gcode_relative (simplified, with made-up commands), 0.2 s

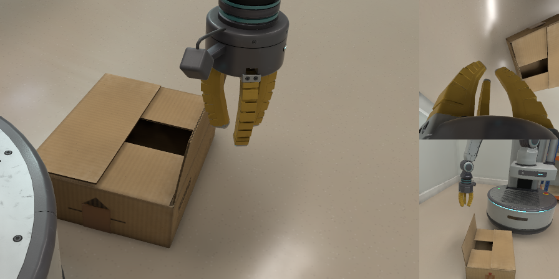R 380 -341 267, 5 -6 -100, 0 100 -6, 23. Camera -95 -465 604, 76 25 -59, 39 -91 11

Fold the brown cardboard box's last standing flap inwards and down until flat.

G91 G1 X40.6 Y3.5 Z-22.0 A-0.2 B-0.6 C0.0 S0.6
